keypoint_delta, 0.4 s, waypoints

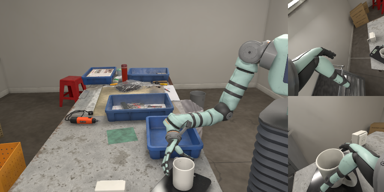R 130 538 693, 47 62 -63, -80 0 -60, 81, tips 14 -25 95, 18 105 93, 3 100 99. L 398 44 566, 0 100 0, 70 0 72, 81, tips 13 10 103, 18 -89 104, 3 -90 105. Camera 630, -1 34 94, 100 2 0

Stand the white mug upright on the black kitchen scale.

R484468521t499500499i500499501m500504497 L500500500
